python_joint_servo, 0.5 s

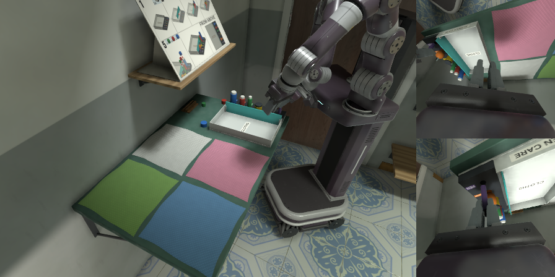R joints -63 9 42 106 -45 49 152, 284 -17 98, 37 -45 -81, 78 63 0, 12. L joints 12 13 7 110 30 47 -96, 441 189 216, 16 -34 -93, 90 45 -1, 15. Torso joints 662. Base. Camera 794 890 704, -13 -76 -64, -98 18 -1
right.servo_j([-1.094, 0.149, 0.741, 1.850, -0.791, 0.856, 2.657])
right.gripper.move(0.012)
left.servo_j([0.213, 0.232, 0.130, 1.928, 0.519, 0.827, -1.673])
left.gripper.move(0.015)
torso.move(0.662)
base.move(0.000, 0.000, 0.000)

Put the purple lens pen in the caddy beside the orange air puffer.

right.servo_j([-1.093, 0.169, 0.755, 1.837, -0.804, 0.848, 2.671])
right.gripper.move(0.009)
